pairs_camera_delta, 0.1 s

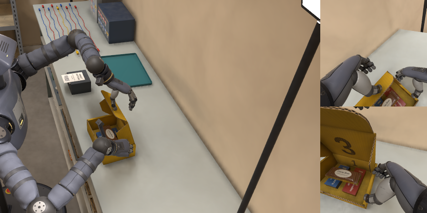R -193 188 1584, -32 34 89, 91 -16 39, 64, tips 17 7 124, 20 87 125, 4 86 125, -12 87 122, -26 85 110. L -159 4 1529, -2 86 51, -99 4 -11, 49, tips 15 -15 125, 21 -79 125, 4 -79 125, -13 -79 122, -28 -82 109. Base. Camera 1260, 10 -76 -64

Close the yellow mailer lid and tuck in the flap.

R: position x=-2 y=+10 z=+9 rotation rx=-0.5 ry=+0.1 rz=-0.2 grip=-2 thumb thumb_x=-9 thumb_y=+2 thumb_z=-1 index index_x=-1 index_y=+0 index_z=+0 middle middle_x=+0 middle_y=+0 middle_z=+0 ring ring_x=+0 ring_y=+0 ring_z=+0 little little_x=-1 little_y=+3 little_z=-1 | L: position x=-25 y=+21 z=+1 rotation rx=+0.0 ry=-0.2 rz=+0.3 grip=+1 thumb thumb_x=+0 thumb_y=+1 thumb_z=+0 index index_x=+0 index_y=+0 index_z=+0 middle middle_x=+0 middle_y=+0 middle_z=+0 ring ring_x=+0 ring_y=+0 ring_z=+0 little little_x=+0 little_y=+0 little_z=+0 | base forward=+0 left=+0 turn_left=+0.0
